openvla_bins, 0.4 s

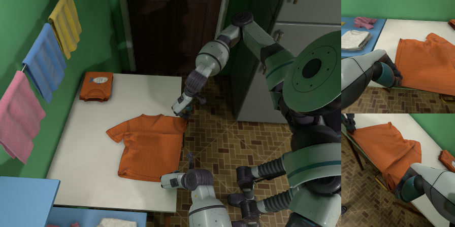R 85 14 1372, 31 50 81, -93 34 14, 0, tips 19 48 153, 27 61 154, 6 61 155. L 8 297 1197, 6 9 99, 94 -35 -3, 0, tips 19 -49 154, 29 -59 154, 6 -63 156. Base. Camera 1963, 1 -59 -81

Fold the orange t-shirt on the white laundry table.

147 141 143 130 140 119 0 128 128 128 128 128 128 128 128 128 136 133 134 130 134 135 0 128 127 127 128 128 128 128 128 128 128 128 128
